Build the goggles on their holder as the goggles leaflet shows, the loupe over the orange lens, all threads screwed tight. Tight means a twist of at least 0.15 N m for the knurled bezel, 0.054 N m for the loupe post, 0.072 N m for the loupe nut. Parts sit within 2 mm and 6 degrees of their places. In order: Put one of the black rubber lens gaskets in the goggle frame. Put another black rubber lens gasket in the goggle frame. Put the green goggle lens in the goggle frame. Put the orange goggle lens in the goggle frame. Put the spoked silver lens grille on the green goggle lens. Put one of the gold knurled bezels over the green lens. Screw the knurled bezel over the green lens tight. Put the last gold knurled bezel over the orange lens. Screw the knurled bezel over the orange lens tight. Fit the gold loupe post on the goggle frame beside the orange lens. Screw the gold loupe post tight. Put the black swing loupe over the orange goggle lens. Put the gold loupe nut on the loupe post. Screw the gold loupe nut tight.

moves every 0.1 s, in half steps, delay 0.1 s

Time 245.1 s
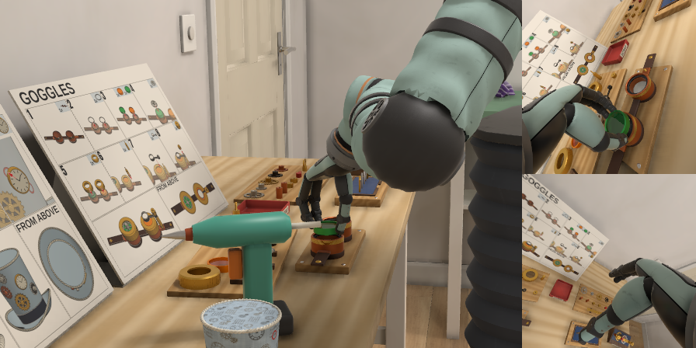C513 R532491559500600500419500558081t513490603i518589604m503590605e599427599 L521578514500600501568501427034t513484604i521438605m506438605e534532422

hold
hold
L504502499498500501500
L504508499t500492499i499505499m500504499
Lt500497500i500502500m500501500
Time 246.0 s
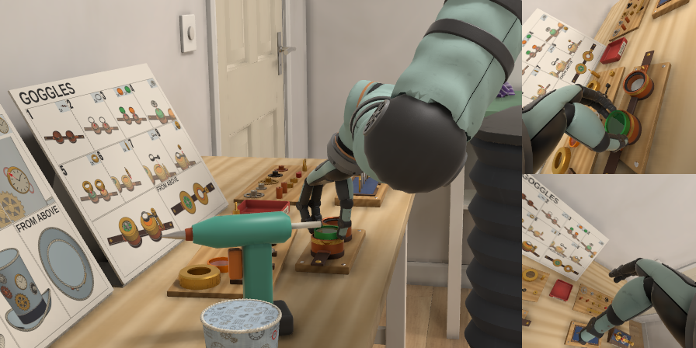C513 R532491559500600500419500558081t513490603i518589604m503590605e599427599 L521580514500600500568500427037t513486605i521436605m506437605e534532422

Lt500505500i500495500m500494500
Lt500504500
hold
Li499499500
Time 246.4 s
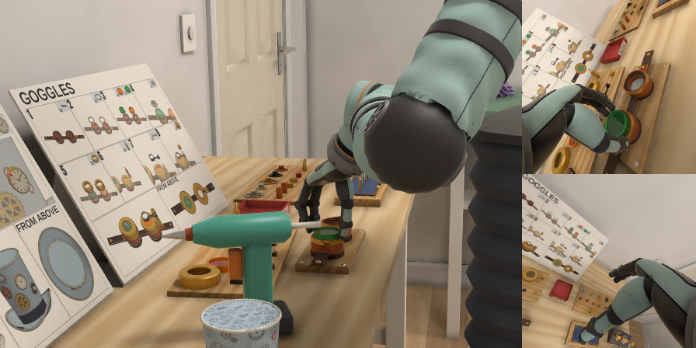C513 R532491559500600500419500558081t513490603i518589604m503590605e599427599 L521580514500600500568500427046t512490605i521431605m506431605e534532422

hold
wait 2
L503488501
L503480501e489494504
L502476499
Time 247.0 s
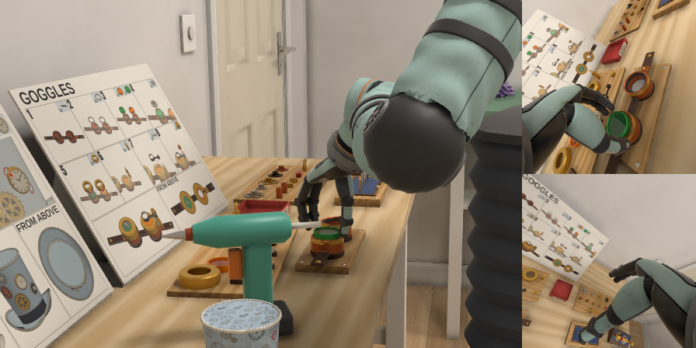C513 R532491559500600500419500558081t513490603i518589604m503590605e599427599 L521578514500600500568500427047t513491605i520431605m506431605e534532422

L499472498
L482468497
L460470494
L437486486
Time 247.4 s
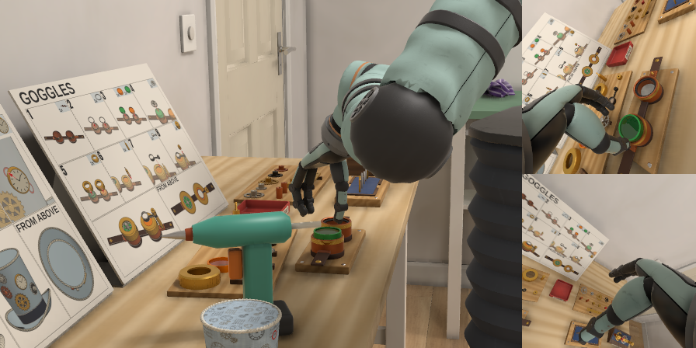C513 R532491559500600500419500558081t513490603i518589604m503590605e599427599 L518572513500600500568500427047t513491605i520431605m506431605e531529422

L421504481
L412514481
L412516481
L414516481
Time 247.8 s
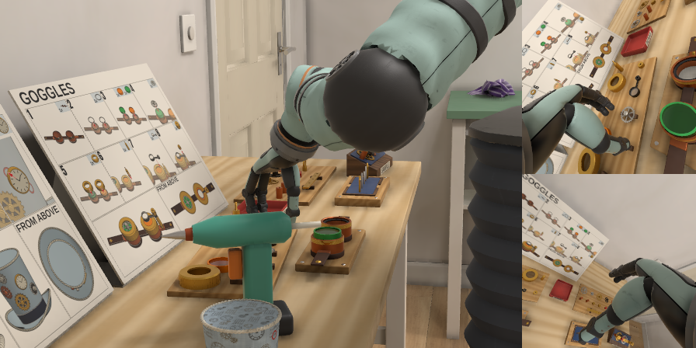C513 R531491559500600500419500558081t513490603i518589604m503590605e599427599 L500574509500600500568500426047t513491605i520431605m506431605e525521419

L421520481
L443528486
L470532493
L489520497
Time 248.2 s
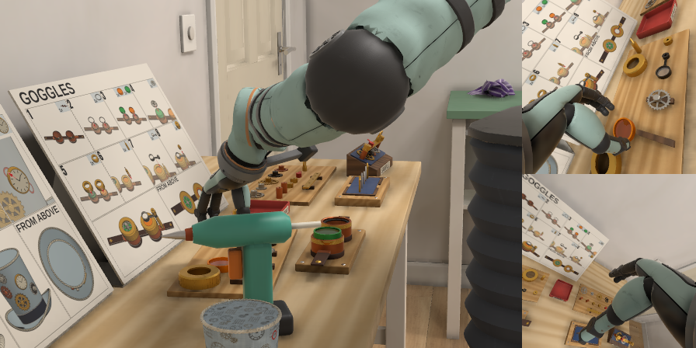C513 R531491559500600500419500558081t513490603i518589604m503590605e599427599 L485581506500600500568500427047t513491605i520431605m506431605e521517419

hold
hold
hold
hold
L500506500
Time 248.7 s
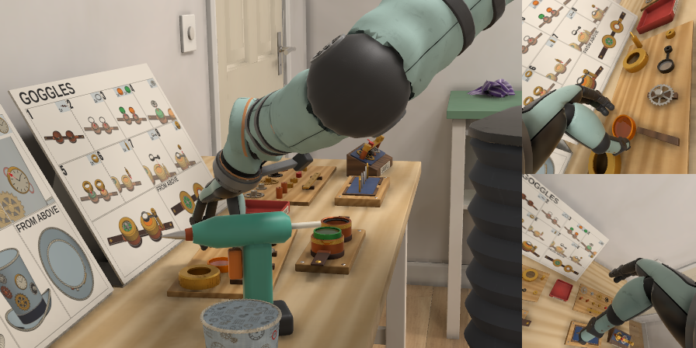C513 R532491559500600500419500558081t513490603i518589604m503590605e600427599 L484582505500600500568500427047t513491605i520431605m506431605e521518420

L500516500
L502516499499500498500
L502512499
L503508501
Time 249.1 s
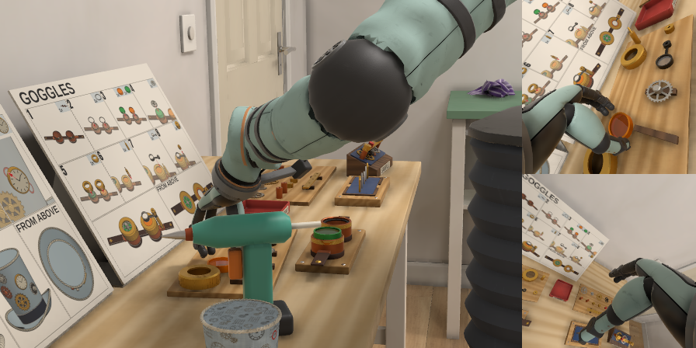C513 R531491559500600500419500558081t513490603i518589604m503590605e599427599 L483586505500600500568500427047t513491605i520431605m506431605e522519421

L504504501
L502500499
L502498499
hold
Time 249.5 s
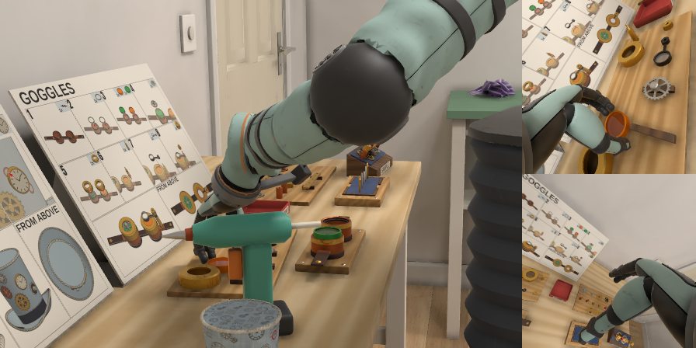C513 R532491559500600500419500558081t513490603i518589604m503590605e599427599 L483587505501600500568500427047t513491605i520431605m506431605e522520421

Lt500497500i500503500m500503500
Lt500495500i500505500m500505500
Lt500495500i500505500m500505500
Lt500495500i500505500m500505500
Lt500496500i500505500m500505500
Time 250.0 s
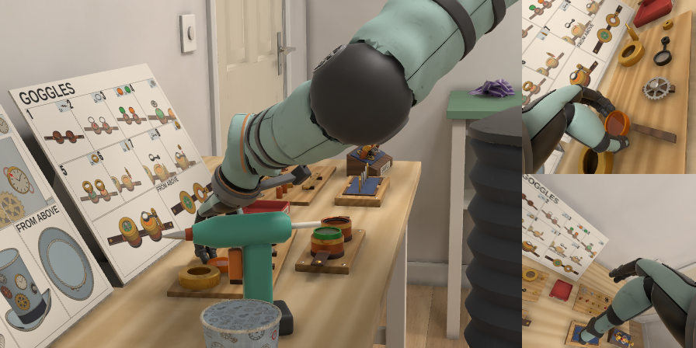C513 R531491559500600500419500558081t513490603i518589604m503590605e599427599 L483587505501600500568500427039t513487605i520435605m506435605e522520421

Lt500501500i500505500m500505500
Lt500497500i500501500m500501500
Lt501492499i500502499m500501499
Lt501486498i500503499m500503499
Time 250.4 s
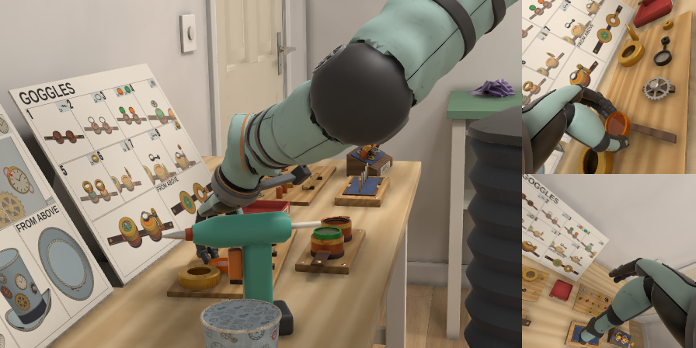C513 R532491559500600500419500558081t513490603i518589604m503590605e599427599 L483587505501600500568500427035t513486605i520438606m506437605e522520421

Lt501488498
Lt501488498i499507499m500506499
hold
hold
L503490501
